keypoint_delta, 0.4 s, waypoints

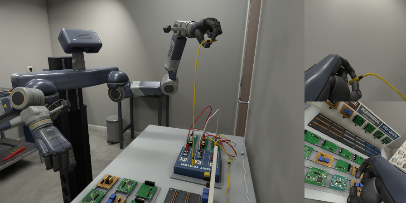R -265 348 517, 0 100 1, 82 0 -57, 10, tips 17 29 107, 18 64 108, 7 43 74, -10 41 66, -21 39 60. L 212 -20 712, 29 70 -65, -29 71 64, 0, tips 18 -37 105, 19 -56 108, 7 -45 63, -10 -43 56, -22 -42 51. Base. Camera 508, 0 26 97, 100 0 0

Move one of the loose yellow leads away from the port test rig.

R500500500496500502503500497t500500500i500500500m500500500l499500499 L344516534496501500496502499t504477485i506525478m500500500r500500500l500500500 B500500500
